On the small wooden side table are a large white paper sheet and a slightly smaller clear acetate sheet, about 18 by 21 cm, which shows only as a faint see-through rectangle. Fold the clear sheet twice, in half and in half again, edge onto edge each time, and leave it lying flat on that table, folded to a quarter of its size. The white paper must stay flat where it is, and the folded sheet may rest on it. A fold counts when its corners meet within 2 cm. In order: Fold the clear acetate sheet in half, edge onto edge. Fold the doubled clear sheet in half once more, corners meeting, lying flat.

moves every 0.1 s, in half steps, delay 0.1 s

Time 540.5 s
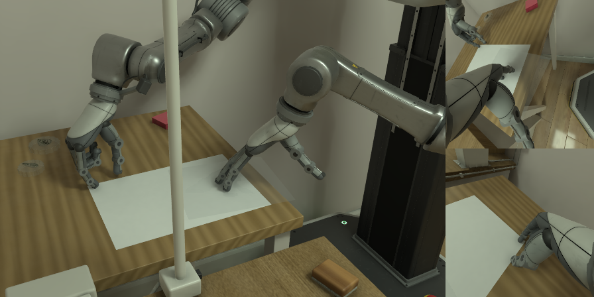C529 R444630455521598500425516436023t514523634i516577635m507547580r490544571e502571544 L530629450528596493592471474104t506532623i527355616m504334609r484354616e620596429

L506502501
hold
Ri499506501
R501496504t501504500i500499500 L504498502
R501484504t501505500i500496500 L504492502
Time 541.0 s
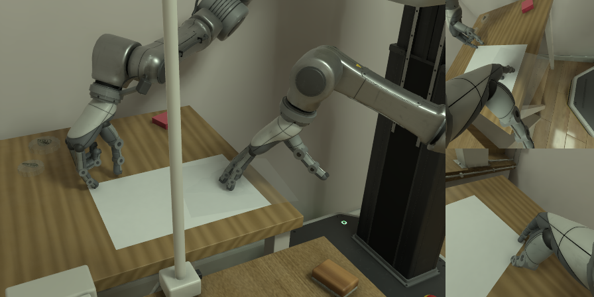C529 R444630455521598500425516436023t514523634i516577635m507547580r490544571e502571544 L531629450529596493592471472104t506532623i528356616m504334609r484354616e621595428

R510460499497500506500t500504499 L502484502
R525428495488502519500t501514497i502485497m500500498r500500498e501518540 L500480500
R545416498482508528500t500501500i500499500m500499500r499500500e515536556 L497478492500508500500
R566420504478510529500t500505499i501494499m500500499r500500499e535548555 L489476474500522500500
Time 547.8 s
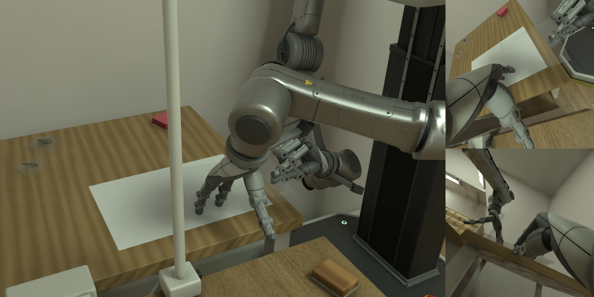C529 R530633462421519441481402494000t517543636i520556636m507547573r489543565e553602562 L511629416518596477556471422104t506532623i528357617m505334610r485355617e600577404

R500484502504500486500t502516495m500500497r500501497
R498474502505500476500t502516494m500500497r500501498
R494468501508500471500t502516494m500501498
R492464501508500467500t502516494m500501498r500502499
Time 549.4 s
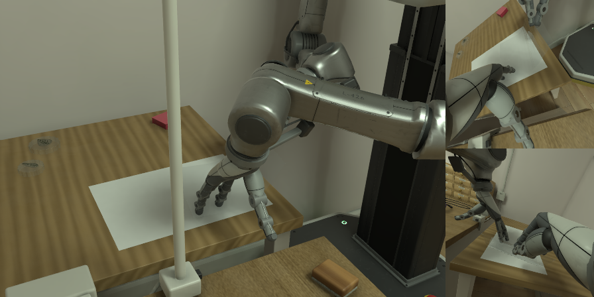C529 R520614459472585456413458475000t517543636i520556636m507548568r489547560e559604573 L511629416518596477556471422104t506532623i528357617m505334610r485355617e600577404

R470478494510502465500t502516495e476492451
R471482492511500463500t502516495e445488455
R469482492511500463500t502516495e416480459
R467484492510500465500t502516495e406472464
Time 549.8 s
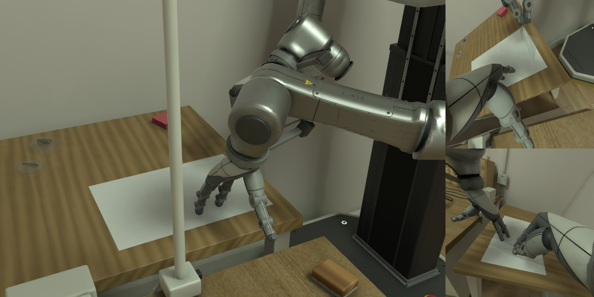C529 R514610458496593463405485472000t517544636i520556636m507548568r489547560e553602564 L511629416518596477556471422104t506532623i528357617m505334610r484355617e600577404

R467488494510500465500t502516495e405468470
R467490494511500463500t502516495e407464474
R469490492511500463500t502516495e410458477
R467492494512500465500t502516495e412454481
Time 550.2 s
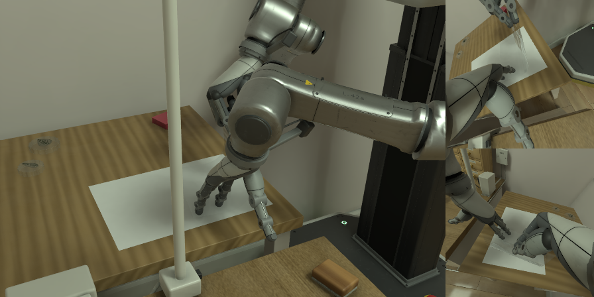C529 R508608456521593470405513472000t517544636i520556636m507548568r489547560e533596558 L511629416518596477556471422104t506532623i528357617m505334610r485355617e600577404

R467496494510500465500t502516495e413452485
R467498494511500463500t502515494e419450488
R469498494511500463500t502515494e423446488
R471500492511500463500t502515495e427442491
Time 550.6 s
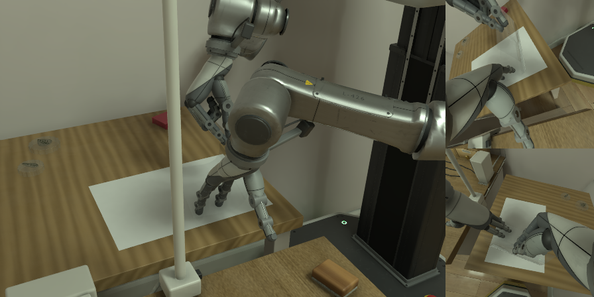C529 R502607454545586478412540475000t517544636i520557636m507548568r489547560e515586554 L511629416518596477556471422104t506532623i528357617m505334610r485355617e600577404

R469504494511500463500t502516495e437444488
R463510493509500465500t502516495e456454478
R457520490508500469500t502516495e467460472
R459532489507500477500t502516495e469460476 L501500504
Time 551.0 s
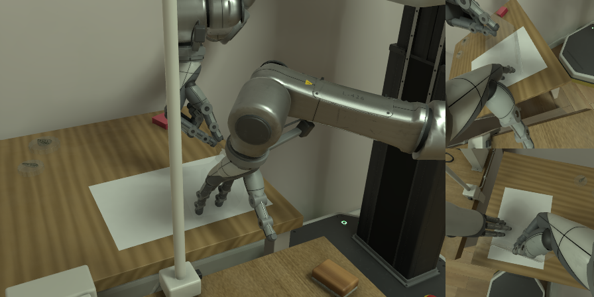C529 R496607452567573484426564479000t517544636i520556636m507548568r489547560e502575551 L511629416518596477556471422104t506532623i528357617m505334610r485355617e600577404

R465548491t502516495e480474483 L499494506
R472554496t502515495 L499488508
R484550498t502515495 L499484506
R494534499t502515495 L511480491498496500500
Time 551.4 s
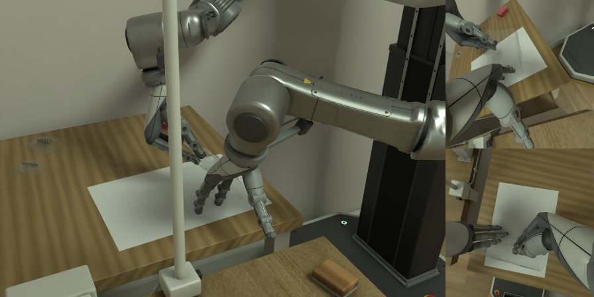C529 R488617450575565487434572481000t517544636i520557636m507548568r489547560e498570547 L511628416519595477556470423104t506532623i528357617m505334610r484356617e600577404

R500520502t502515495 L529478465498488500500
R500510502t502515495 L543474463500478500500
R500506502t502515495 L544470483500468500500
R500506502t502515495 L543468508500464500500
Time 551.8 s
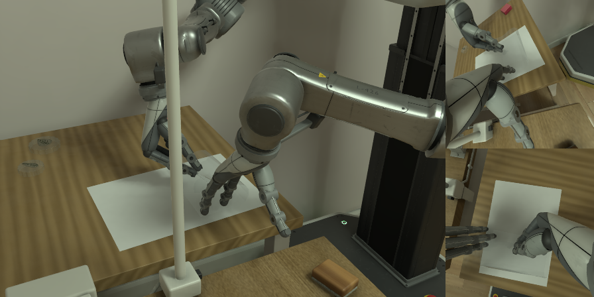C529 R487622450574565486433572481000t517544636i520557636m507548568r489547560e500571546 L515624411521595477560469426104t506532623i528357617m505334610r484356617e605575401

R499506504498500500500t502515495 L539466523500462498500
R498510504t502515495 L536468537500462498500
R498518502t502515495 L530468548500460500500e523528529
R500522502t502515495 L523470557500462500500
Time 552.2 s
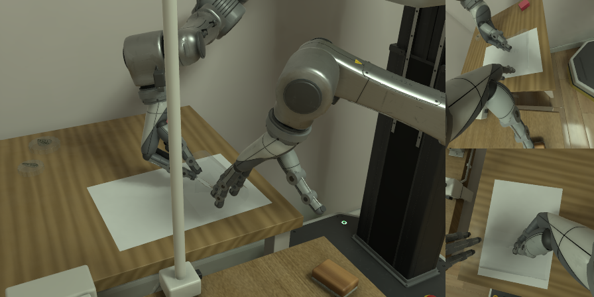C529 R487624450574565486433572480000t517544636i520557636m507548568r489547560e500571546 L525617415526595485580470448104t506532623i528357617m505334610r484356617e615578402

R500524502t502515495 L518474567500462498500
R498522502t502515495 L513480574500462498500
R500518502t502515495 L506484581500462498500
R500510502t502515495 L499490585500462500500
